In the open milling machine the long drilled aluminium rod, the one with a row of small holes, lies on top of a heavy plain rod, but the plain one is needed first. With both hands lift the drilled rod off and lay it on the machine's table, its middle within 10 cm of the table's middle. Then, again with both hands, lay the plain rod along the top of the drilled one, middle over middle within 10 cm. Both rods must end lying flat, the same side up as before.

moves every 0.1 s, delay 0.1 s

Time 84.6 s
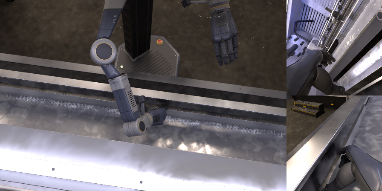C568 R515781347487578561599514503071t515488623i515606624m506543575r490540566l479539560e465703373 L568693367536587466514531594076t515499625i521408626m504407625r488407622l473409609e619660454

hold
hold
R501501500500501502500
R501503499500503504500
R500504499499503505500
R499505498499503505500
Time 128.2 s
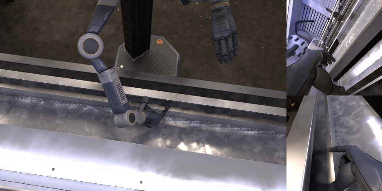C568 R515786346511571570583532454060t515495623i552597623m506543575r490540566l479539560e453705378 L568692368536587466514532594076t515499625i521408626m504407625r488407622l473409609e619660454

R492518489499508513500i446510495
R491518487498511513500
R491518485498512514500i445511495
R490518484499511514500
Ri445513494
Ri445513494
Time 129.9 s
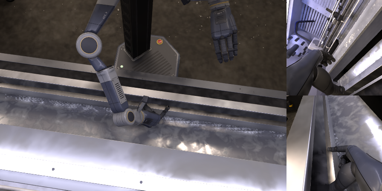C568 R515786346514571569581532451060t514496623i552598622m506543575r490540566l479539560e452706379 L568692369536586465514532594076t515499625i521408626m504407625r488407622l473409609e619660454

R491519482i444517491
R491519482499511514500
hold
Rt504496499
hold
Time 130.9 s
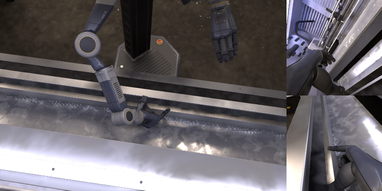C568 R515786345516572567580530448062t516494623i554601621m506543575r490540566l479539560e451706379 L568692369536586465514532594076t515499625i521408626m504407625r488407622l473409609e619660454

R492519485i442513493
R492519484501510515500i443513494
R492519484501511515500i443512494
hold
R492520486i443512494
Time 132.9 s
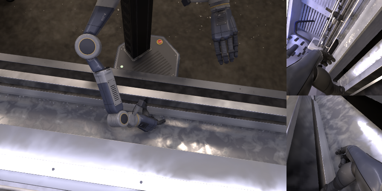C568 R514789342528570566577524441075t520485622i515607623m506543575r490540566l479539560e450710382 L569693368536587466514531594076t515499625i521408626m504407625r488407622l473409609e619660454

R494503499499498494500t492505501
R495501500499498493500t490505501i490496499
R497497501498497491500t488504501i494499499
R498496501496497490500t483504500i501503499
R499495501496497490500t482504500i504504499
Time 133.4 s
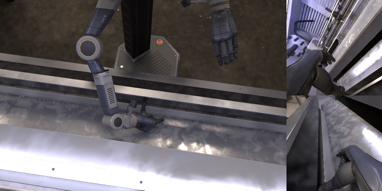C568 R514787341536567565582510444070t525488623i510602624m506543575r490540566l479539560e451714384 L568693367536587466514531594076t515499625i521408626m504407625r488407622l473409609e619660454

R498495500496497489500t482503500 L500500501
R498495499496496489500t483503499i504503499e514512502
R499495499496496489500t481503499e517512501
R499495500496496489500t480504499
R498498500497497492500t479505499
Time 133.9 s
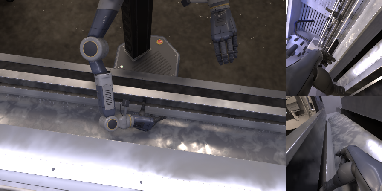C568 R514784342545562564585492448070t521487623i515601625m506543575r490540566l479539560e456719385 L568693367536587466514531594076t515499625i521408626m504407625r488407622l473409609e618660454

R499500500t478505499
Rt477505499
hold
R499501500497498499500t478506499
R499499503497493503500
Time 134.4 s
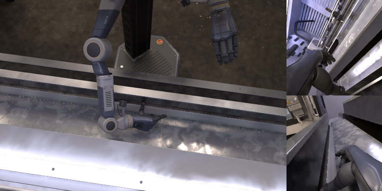C568 R514783342547560565585488449071t520486623i515601625m506543575r490540566l479539560e457719385 L568693367536587466514531594076t515499625i521408626m504407625r488407622l473409609e618660454

R499496506497487506500t478507499
R500493508497484507500t479505498
R501493509497484508500t481503497
R501495509498486506500t485501497
R501497507498488503500t490499498 L500499502
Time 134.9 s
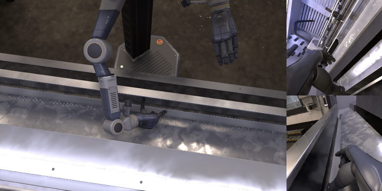C568 R514780345523567571595500470064t502493622i515601625m506543575r490540566l479539560e460713380 L568693367536587466514531594076t515499625i521408626m504407625r488407622l473409609e618660454

R502498507499489502500t511496501
R502499507499490503500t517496502
R503500507499491505500t516497502
R503501507500493507500
R502501505500496505500t503499500
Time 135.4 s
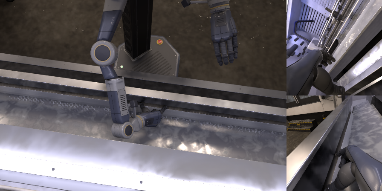C568 R514781348504569573599507488069t513488623i515601625m506543575r490540566l479539560e467711377 L568693367536587466514531594076t515499625i521408626m504407625r488407622l473409609e619660454

R501501503500499502500
R500503500500505504500
R500507499500510507500
R499509498499512509500e486498502
R499512497499513511500i497506498
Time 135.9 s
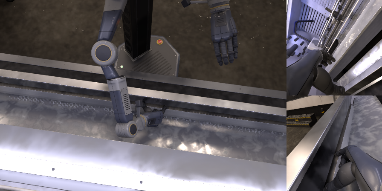C568 R515782348503568573597515482069t515488623i521600626m506543575r490540566l479539560e463710377 L568693367536587466514531594076t515499625i521408626m504407625r488407622l473409609e619660454

R499516495499513512500i491508497
R499519494499513513500i487509496
R498520495499512512500i481511495
R498520497499510510500t501500500i473513494
R498519499500509510500i465515493 L501501498
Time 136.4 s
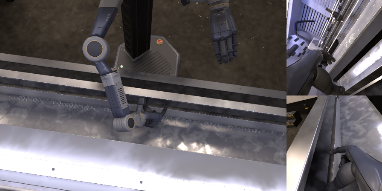C568 R514785347510569571589525463067t515488623i542596626m506543575r490540566l479539560e456711380 L568693368536587466514531594076t515499625i521408626m504407625r488407622l473409609e619660454

R498517499500509510500i457515493
R498516499499509510500i448514493
R498515498499509510500i445513494
R498515496
R498515495500505509500 L501501497
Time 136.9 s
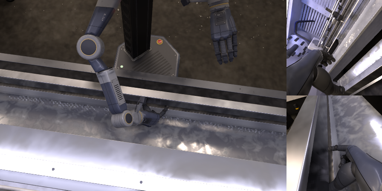C568 R514787348515570570584528454068t513488623i552599622m506543575r490540566l479539560e452712382 L568693368537587466514531594076t515499625i521408626m504407625r488407622l473409609e619660454

Rt503500500
Ri444511495
Ri445509496
Rt504500501i445506498
Ri446504499
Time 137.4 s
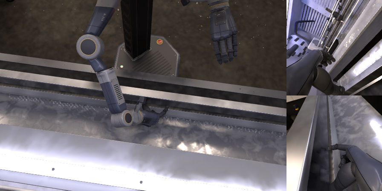C568 R514787348515569571585528455069t513487623i552599621m506543575r490540566l479539560e452712382 L568693368537587466514531594076t515499625i521408626m504407625r488407622l473409609e619660454

Ri446502500
Rt505501500i447500500
Ri448499500
Ri448498500
Rt505502501i448497501
Rt505502501i449496501
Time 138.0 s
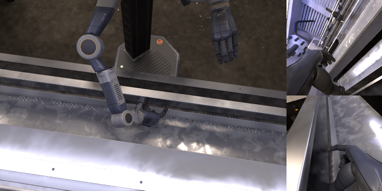C568 R515787348516569570585527454067t514487622i551596623m506543575r490540566l479539560e452712382 L568693368536587466514531594076t515499625i521408626m504407625r488407622l473409609e619660454

Ri450495502
Rt506502500i450494501
Ri451493501
Rt506503500
Rt507503501
Rt506503501
Rt506503501
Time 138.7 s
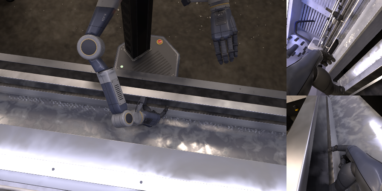C568 R515787348516569571585528454065t515489622i550595623m506543575r490540566l479539560e452712382 L568693368536587466514531594076t515499625i521408626m504407625r488407622l473409609e619660454

R494516497500507511500t506502500
R493517497501511511500t506501500
R492517498502514511500i451494501
R491518498503515511500t510501501e487497505
R491519499502514511500t512501501e489497503
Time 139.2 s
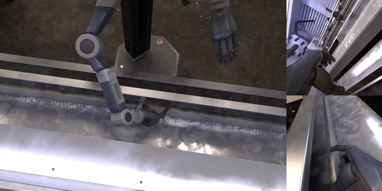C568 R515786348521567571580530448063t510491622i550595623m506543575r490540566l479539560e449712383 L568693368536587466514531594076t515499625i521408626m504407625r488407622l473409609e619660454

R492520499
Rt515500500
hold
hold
Rt514501501
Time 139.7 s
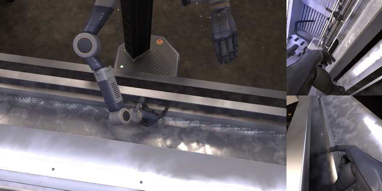C568 R515786347523567571578530446062t508492622i550594623m506543575r490540566l479539560e449712384 L568693368536587466514531594076t515499625i521408626m504407625r488407622l473409609e619660454

R493520499501509511500
R496520497501513511500
R497520495500516511500
Rt516500501
Rt516499501i453499500
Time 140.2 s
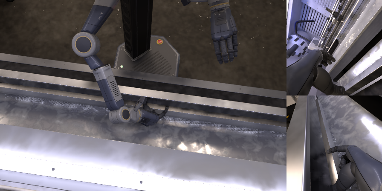C568 R516786347527566570575530442058t504493622i548590625m506543575r490540566l479539560e447712385 L568693368536587466514531594076t515499625i521408626m504407625r488407622l473409609e619660454

Rt517499501
hold
hold
R496521495501513512500
R497521493501516512500i453500499
R496521493501515512500t518500502i454503499
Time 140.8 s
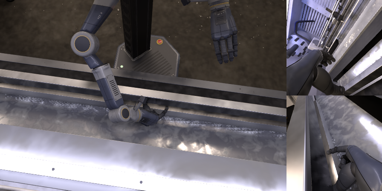C568 R517786347531566569573530439056t501493621i546586626m506543575r490540566l479539560e446713386 L568692368536587466514531594076t515499625i521408626m504407625r488407622l473409609e619660454

Rt522499502
R494522494501511512500i455506498
Rt523498501i454508497
Rt521498501i454509497
Ri454509497
Rt524498502i454510498
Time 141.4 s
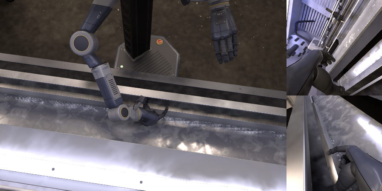C568 R517786347532566568572529437055t502494622i546585626m506543575r490540566l479539560e446713386 L568692368536587466514532594076t515499625i521408626m504407625r488407622l473409609e619660454

R496522493501513513500i453510497
R498522492502516512500t524498502
R498522492502516512500t523497501i454512496
Rt524497501i454514496
Rt526497501i454516496
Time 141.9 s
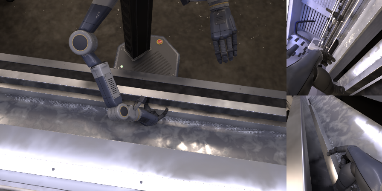C568 R518785346537565567569529434053t501495622i545583626m506543575r490540566l479539560e445714388 L568692368537587466514531594076t515499625i521408626m504407625r488407622l473409609e619660454

hold
Rt526496501i454517495
Rt526496501i453518495
Rt527495500i453519494
R497522493501513512500
